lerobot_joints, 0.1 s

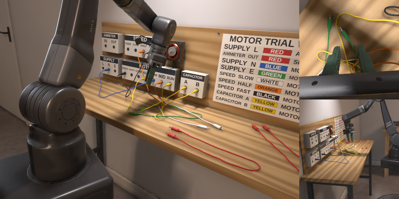R joints -25 30 84 12 76 -133, 469 167 956, -23 11 -97, 43 90 0, 30. Torso joints 396. Base. Camera -32 -545 1187, 55 76 -34, 82 -57 5
{"j1.pos": -24.7, "j2.pos": 29.8, "j3.pos": 83.6, "j4.pos": 11.8, "j5.pos": 76.1, "j6.pos": -133.4, "grip.pos": 27, "t1.pos": 395.5, "forward.pos": 0.0, "left.pos": 0.0, "turn_left.pos": 0.0}

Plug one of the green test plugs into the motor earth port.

{"j1.pos": -25.7, "j2.pos": 31.5, "j3.pos": 85.8, "j4.pos": 9.3, "j5.pos": 72.5, "j6.pos": -141.2, "grip.pos": 27, "t1.pos": 395.5, "forward.pos": -0.1, "left.pos": 0.0, "turn_left.pos": 0.0}
